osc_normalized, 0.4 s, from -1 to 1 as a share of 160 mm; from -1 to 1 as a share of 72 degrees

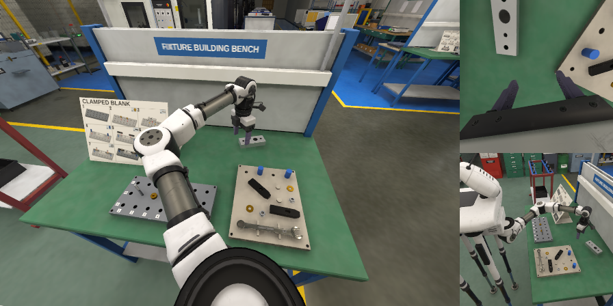R 810 36 111, -1 0 -100, -77 -64 0, 77. Base. Head 8 44. Camera 251 11 549, 71 10 -70, 14 -99 0

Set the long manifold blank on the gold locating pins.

[0.408, -0.264, -0.089, 0.001, 0.001, -0.203, -0.41, 0.000, 0.000, 0.000, 0.000, 0.000]
